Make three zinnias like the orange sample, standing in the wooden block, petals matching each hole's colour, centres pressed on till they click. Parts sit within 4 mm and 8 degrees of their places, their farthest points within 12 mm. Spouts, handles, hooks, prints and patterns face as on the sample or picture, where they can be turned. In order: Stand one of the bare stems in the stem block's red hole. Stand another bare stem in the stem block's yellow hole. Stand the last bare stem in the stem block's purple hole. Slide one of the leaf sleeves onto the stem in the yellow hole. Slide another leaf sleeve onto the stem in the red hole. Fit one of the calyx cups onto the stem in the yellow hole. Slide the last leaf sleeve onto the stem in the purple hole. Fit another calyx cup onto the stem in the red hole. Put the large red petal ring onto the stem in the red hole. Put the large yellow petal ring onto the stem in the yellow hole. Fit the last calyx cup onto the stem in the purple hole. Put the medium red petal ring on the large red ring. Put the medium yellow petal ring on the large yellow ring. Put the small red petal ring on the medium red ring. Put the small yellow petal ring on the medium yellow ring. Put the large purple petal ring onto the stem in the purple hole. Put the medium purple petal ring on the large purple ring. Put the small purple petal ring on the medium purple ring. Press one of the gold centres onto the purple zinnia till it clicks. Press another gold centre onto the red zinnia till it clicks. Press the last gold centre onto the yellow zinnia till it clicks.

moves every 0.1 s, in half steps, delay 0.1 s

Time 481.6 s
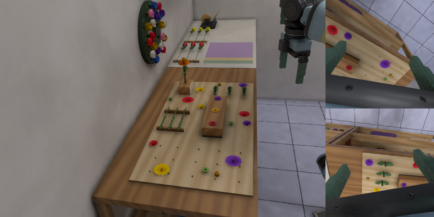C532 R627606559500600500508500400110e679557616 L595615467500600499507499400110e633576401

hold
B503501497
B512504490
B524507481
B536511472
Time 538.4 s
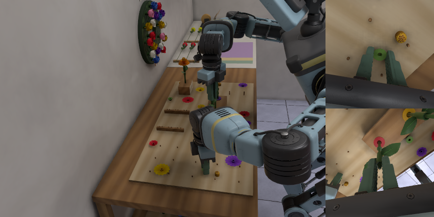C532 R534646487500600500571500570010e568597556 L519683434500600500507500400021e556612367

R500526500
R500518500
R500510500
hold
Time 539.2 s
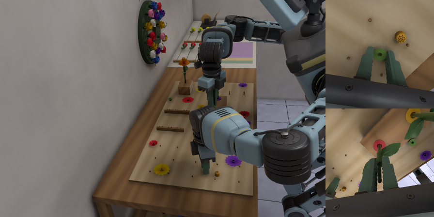C532 R534651487500600500571500570017e568600556 L519681434500600500507500400021e556611367

R500464500 L508426539499508498500e483466521
R500434500e505482497 L512410555499512498500e476460533
R501410504e513454493 L515404564500516500500e471456541
R506404521e519440508 L516402570500518500500e469454549
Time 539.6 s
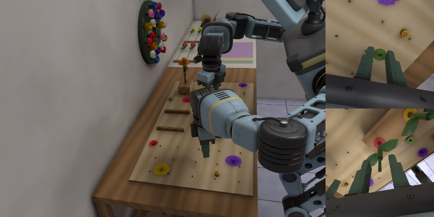C532 R534641487500600500571500570031e569593555 L521665443500600500500500400021e551603374

R510404545 L517402572500520500500e471450555
R515428581 L518412578500520500500e472450561
R519444607 L520416584500520500500
R524462622e544470604 L520428594500522500500
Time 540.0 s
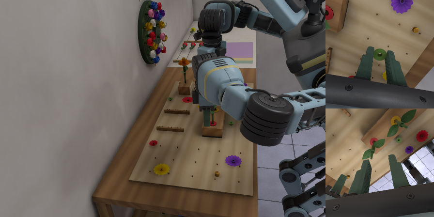C532 R536622500500600500571500570031e574585568 L525644460500600500485500401021e545592387

R525476626e552476606 L522442602500522500500
R525488628e552498604 L524458609500520500500
R526502630e553516602 L525474613500520500500
R523514628e558522596 L526488615502518499500
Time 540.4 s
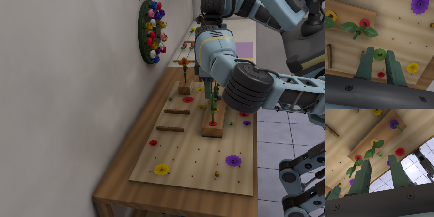C532 R541618528500600500571500570031e586583592 L530632482500600499470499405021e540584409

R524530624e561532590 L525502613502516499500
R522552614e558542580 L521510598500512500500
R518574603 L518512578500510500500
R515596581 L512510555
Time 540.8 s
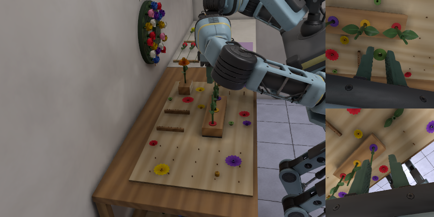C532 R546627555500600500571500570031e600592610 L535633505500600499459499409021e538583430

R511612559 L507508533502504501500
R508622537e526556530 L502504514
R504622522e516548521
R501610510e507552511
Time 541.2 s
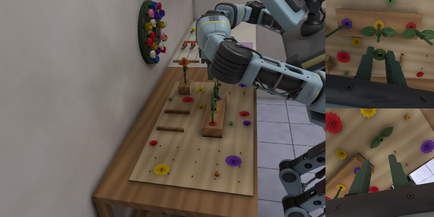C532 R549652566500600500571500570031e606605618 L537634512500600500457500410021e538584434

R501592502e502548506
R500564500e498532501
R500540500e498520499
R500518500
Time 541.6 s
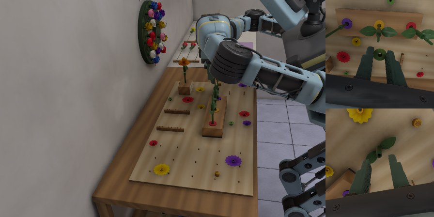C532 R549670567500600500571500570031e606613619 L537634512500600500457500410021e538584434

hold
hold
hold
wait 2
R499506498500500500492 L506500500
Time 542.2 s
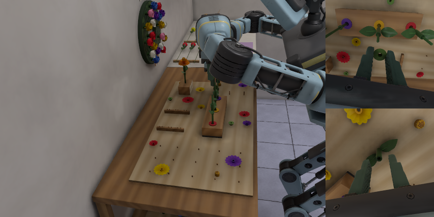C532 R549671567500600500571500570031e606613619 L537634512500600500457500410021e538584434

R498514499 L513502501
R498520501 L517506502
R500522500 L515508502
R500518500 L511512501
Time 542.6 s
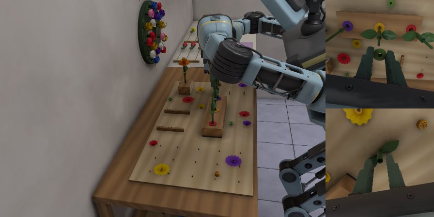C532 R548674567500600500571500570023e606615618 L540635512500600500457500410021e538584434

R500512500 L504516499
L498514501
L496510501
L498508501
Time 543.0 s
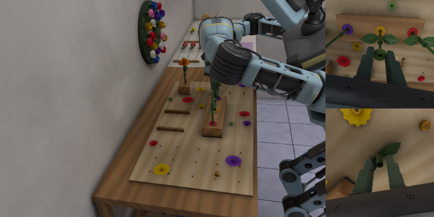C532 R548676567500600500571500570023e606616618 L540638512500600500457500410021e538585434

R500500500 L500508500
L502506499
hold
hold
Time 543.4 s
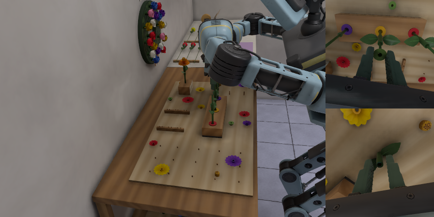C532 R548676567500600500571500570023e606616618 L540639512500600500457500410021e538586434

hold
R500500500500500500485 L500516500
L500532500
L500538500
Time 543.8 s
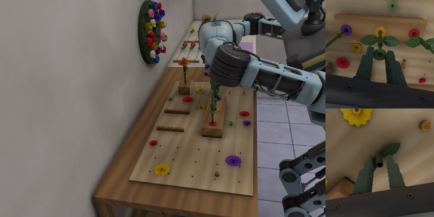C532 R549676567500600500571500570023e606616618 L540643512500600500457500410021e537588434

L498534499
L500524500
L500512500
L500504500
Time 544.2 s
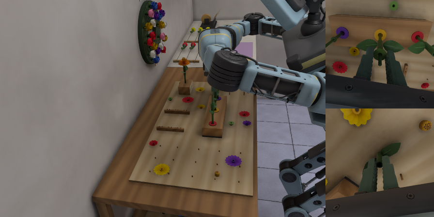C532 R548676567500600500571500570010e606616618 L540648512500600500457500410021e536590434

hold
R500500500500500500497
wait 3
R500486500 L500500500500500500519
R500468500 L500498500
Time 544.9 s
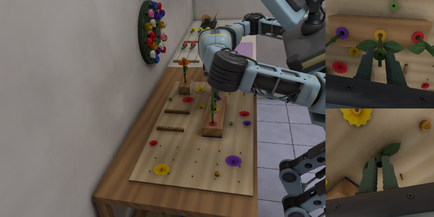C532 R549675567500600500571500570010e606616618 L540648512500600500457500410027e536590434

R499442498 L500486500
R500418494 L500472500
R502398483e492452492 L500456500e510472499
R503388472e484444486 L502450499
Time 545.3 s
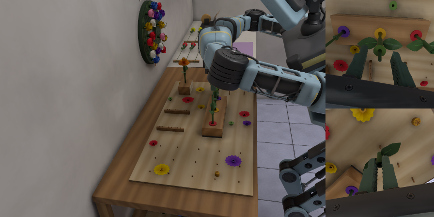C532 R549659565500600500571500570010e605608618 L540642512500600500457500410040e537587434

R505388457e477446477 L507464494
R506396443e469444467 L515492488
R507408430 L525526477501500502500
R506416422 L535550468502500506500
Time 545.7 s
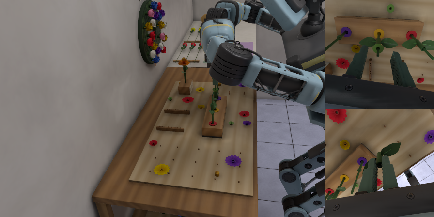C532 R550635553500600500571500570010e599596611 L543640509499600500457500410040e538585432

R509442423 L542576462502500508500
R507466432 L542592462504500507500
R504488451e478482471 L535602468504500507500e489534482
R502502468e487490483 L527602478504500507500
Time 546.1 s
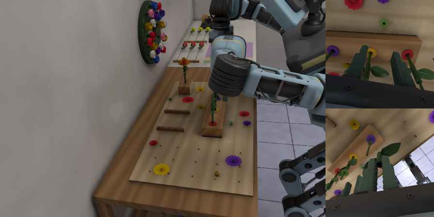C532 R551627539500600500571500570010e592590602 L552659501493600503457500410040e535592426

R502504485 L517590487504500507500
L509574494
L501554498501500502500
L500534500
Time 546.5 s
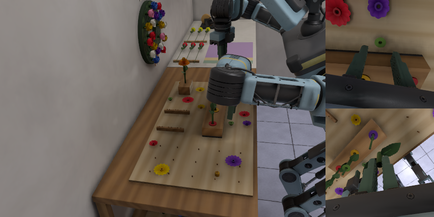C532 R552627537500600500571500570010e591589601 L554676500490599505457500410040e533599427

L500516500
hold
hold
R491502498 L500506500500500500492
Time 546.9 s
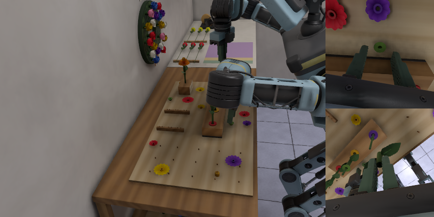C532 R552627537500600500571500570010e591589601 L555678499489599505457500410040e533601428

R480502495 L500516500
R476506494 L500522500
R478510495 L502522499
R487512497 L502516499
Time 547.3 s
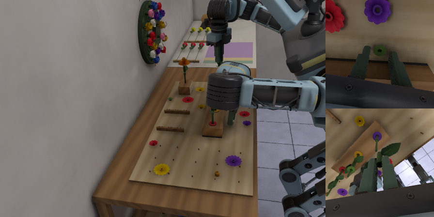C532 R547628536500600500571500570010e588590599 L555682499490599505457500410032e533603428

R495514497 L500512500
R499512496
R499510498
R500510500
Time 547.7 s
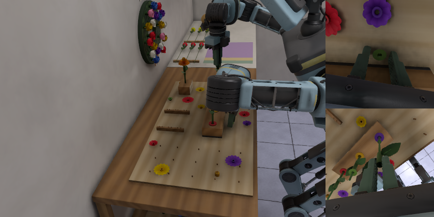C532 R546631535500600500571500570010e588592598 L555684499490599505457500410032e533604429

R500510500
hold
hold
hold
R500510500 L500500500501500502485
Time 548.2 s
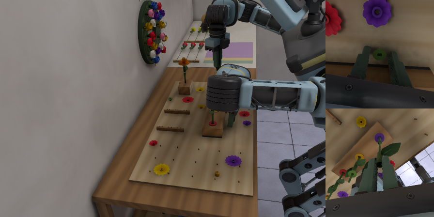C532 R546632535500600500571500570010e587592599 L555684499489599505457500410032e533604429

R500522500
R501532502
R500536500e502510506
R500540500
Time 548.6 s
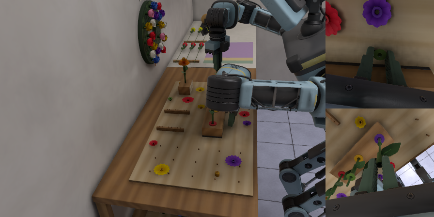C532 R547637535500600500571500570010e587595600 L555684499489599505457500410021e533604429

R500540500 L500500500500500500496
R500540500
R500538500
R498534501
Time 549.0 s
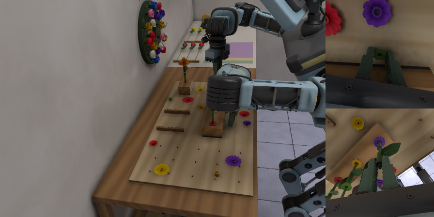C532 R547646535500600500571500570010e587600600 L555684499489599505457500410020e533604429

R501526502
R500518500
R500510500
hold
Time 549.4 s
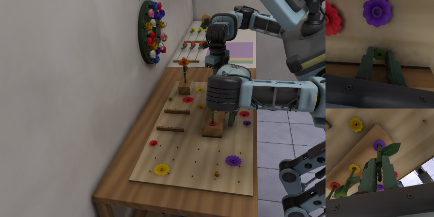C532 R546651535500600500571500570010e587602601 L555684500489599505457500410020e533604429

hold
R500500500500500500540 L500486500
R500498500500500500540 L500468500500498500500
R500486500500500500540 L498442499500494500500
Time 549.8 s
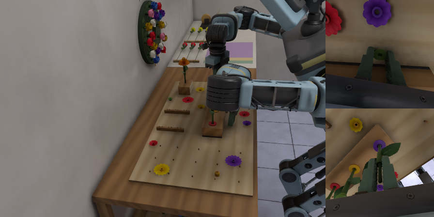C532 R546652535500600500571500570018e587602601 L555681499489599505457500410020e533602428

R500468500500500500540 L495418497499488498500e511446485
R499448498500500500536 L490398494499484498500
R500436500e504462493 L484388494500480500500
R495448503500504500500 L475386490500478500500
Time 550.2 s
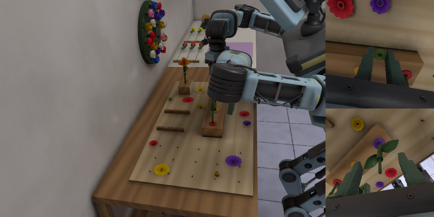C532 R546645535500600500571500570069e587599600 L553665499489599504464500407020e535593425

R488474509500508500500 L465390484500478500500
R473506517500518500500 L451402480500478500500e520458466
R459530525500530500500 L440416476500480500500e518466466
R450550532500544500500 L435446473500484500500
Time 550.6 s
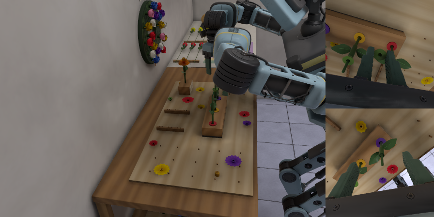C532 R542640538500600500578500562076e587596600 L544639495488599502482500402020e540581416

R445560535500554500500 L436476475500488500500
R443562535500560500500 L449496480498492501500
R447562534502562501500 L468502488
R449562534502564501500e490524492 L486502493
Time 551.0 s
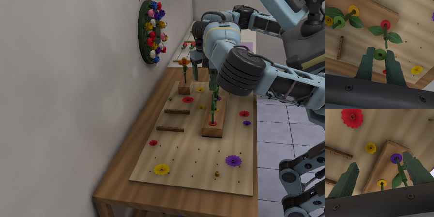C532 R530653546501600500597499525076e585603599 L532634490488599501490500400020e540582412

R449562534501562502500e489520490
R449564534501560502500
R450566532500556500500
R457562526500546500500
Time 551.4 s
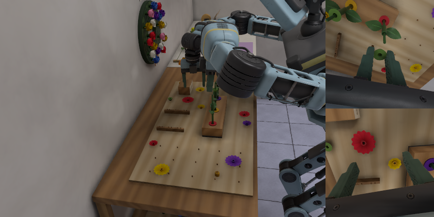C532 R519667553500600500598500478076e582609596 L531634490488599501490499400020e540582412

R468554521501534502500
R482542511501518502500
R495528505501508502500
R500516500
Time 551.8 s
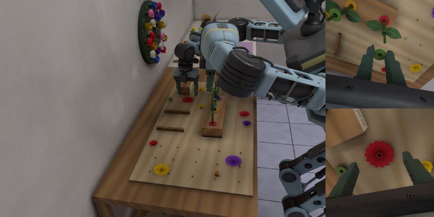C532 R513677557501600500591499458076e580614594 L531634490488599501490499400020e540582412

R500504500
hold
hold
R500508500500498500489 L503502497
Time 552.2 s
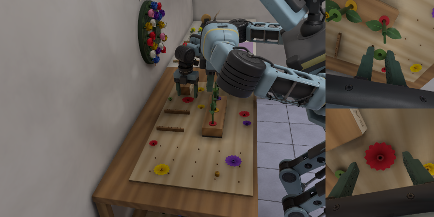C532 R513679557500600500590500457076e580615594 L531634490488599501490500400020e540582412

R499516498 L509502494
R499520498 L513506493
R499522498 L513508493
R500518500 L507512494
